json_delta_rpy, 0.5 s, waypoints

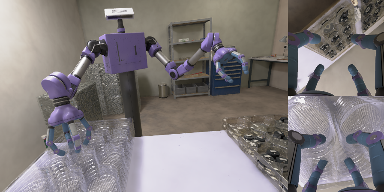R 623 -547 112, 25 0 -97, 95 21 25, 71, tips 0 -45 179, 45 0 179, 0 45 179, -45 0 179. L 801 318 282, 66 -10 -74, 27 96 12, 100, tips 0 60 179, 60 0 179, 0 -60 179, -60 0 179. Camera 1240 -526 462, -84 46 -29, 51 85 -11

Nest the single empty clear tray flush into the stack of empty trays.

{"right": {"position": {"x": 0.3, "y": 0.0, "z": 63.0}, "rotation": {"roll": -0.1, "pitch": -0.3, "yaw": 0.4}, "grip": 0.61, "thumb": {"thumb_x": 0.0, "thumb_y": -24.8, "thumb_z": 0.3}, "index": {"index_x": 25.2, "index_y": 0.0, "index_z": 0.1}, "middle": {"middle_x": 0.0, "middle_y": 24.3, "middle_z": 0.0}, "ring": {"ring_x": -24.5, "ring_y": 0.0, "ring_z": 0.1}}, "left": {"position": {"x": 0.2, "y": -0.1, "z": 0.0}, "thumb": {"thumb_x": 0.0, "thumb_y": -0.5, "thumb_z": 0.0}, "index": {"index_x": 0.6, "index_y": 0.0, "index_z": -0.1}, "middle": {"middle_x": 0.0, "middle_y": 0.7, "middle_z": -0.1}, "ring": {"ring_x": -0.1, "ring_y": 0.0, "ring_z": -0.1}}}
